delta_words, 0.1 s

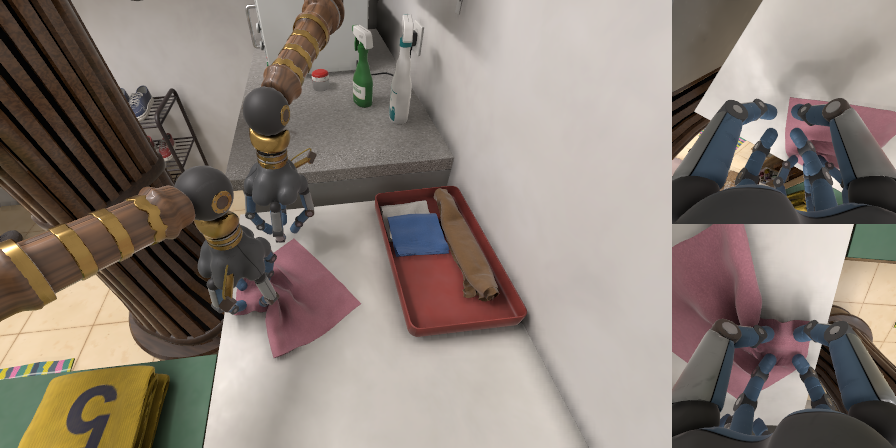R -210 581 344, 0 100 -1, -81 1 58, 46, tips 0 -33 178, 32 0 178, 0 32 178, -31 0 178. L -158 545 497, -7 99 -8, 99 8 8, 36, tips 0 28 179, 27 0 179, 0 -28 179, -27 0 179. Base. Camera 1419, -4 74 68, 100 5 0

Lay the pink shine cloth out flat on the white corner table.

R left 1 down 3 tipaway 0 open 2t500499501i500500500m500501500r498500501 L right 12 down 1 near 8 tipnear 2 cw 3 tipleft 2 open 1t500500500i501500501m500500500r499500500 B500500500
